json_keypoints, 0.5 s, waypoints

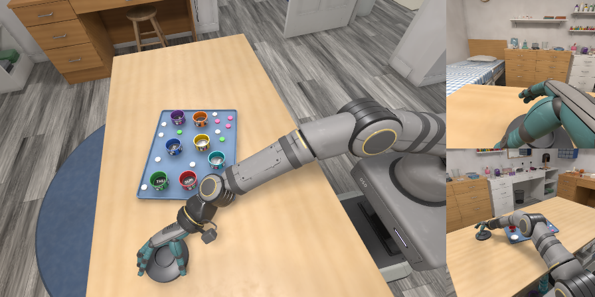R 746 58 52, 29 67 -69, 95 -26 15, 79, tips 13 -6 105, 20 85 106, 5 85 105. Base. Camera 598 168 606, -8 -58 -81, -97 22 -6
{"arm": {"points": [712.1, -22.1, 135.0, 699.4, 70.5, 45.0, 793.6, 45.0, 59.6], "thumb": [12.8, -6.3, 104.5], "index": [19.9, 84.7, 105.7], "middle": [5.2, 85.0, 105.5]}, "base": [0.0, 0.0, 0.000]}

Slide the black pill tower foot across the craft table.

{"arm": {"points": [668.1, -38.5, 132.3, 658.7, 54.0, 42.2, 750.8, 26.7, 56.9], "thumb": [12.7, -5.5, 104.4], "index": [19.9, 84.9, 105.6], "middle": [5.3, 85.6, 105.8]}, "base": [-0.4, 0.2, 0.000]}
